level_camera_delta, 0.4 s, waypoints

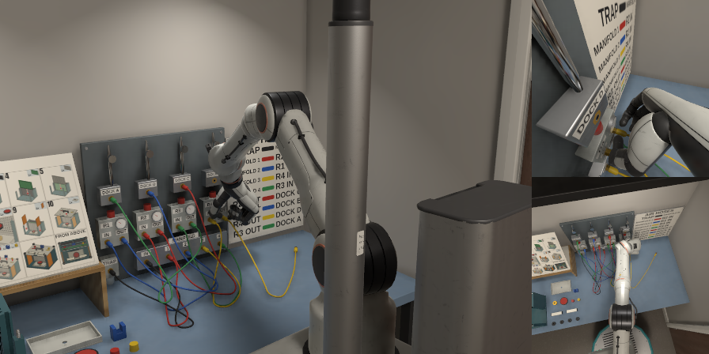R -139 556 1634, -48 83 28, 78 26 57, 11, tips 25 44 155, 25 89 157, 9 62 101, -14 58 90, -31 56 81. Base. Camera 689, 0 25 97, 100 1 0

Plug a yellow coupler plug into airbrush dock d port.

R510493489500500500499t500500500i499501500m499500504r500500503l500500504 B500500500
